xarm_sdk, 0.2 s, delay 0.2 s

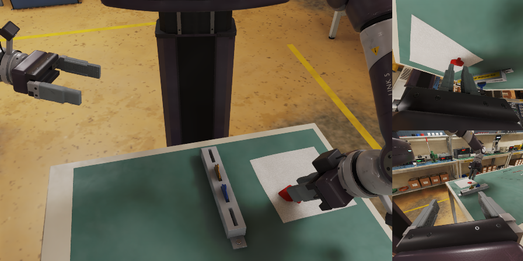R 314 -225 152, 17 97 -17, 98 -15 10, 94. L 498 177 39, -45 -40 -80, 66 -75 -1, 20. Base. Camera 904 -14 556, -74 1 -67, 2 100 -1
right.set_servo_cartesian([314.0, -225.0, 152.2, 148.6, -78.7, 112.0])
right.set_gripper_position(850)
left.set_servo_cartesian([498.1, 176.5, 39.1, -179.6, 37.0, 41.8])
left.set_gripper_position(181)
base.move(0.0, 0.0, 0.0)

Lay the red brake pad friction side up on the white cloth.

right.set_servo_cartesian([314.1, -224.9, 152.2, 148.4, -78.6, 112.2])
left.set_servo_cartesian([498.1, 175.3, 30.2, -179.5, 37.0, 40.8])
base.move(0.1, 0.1, 0.0)
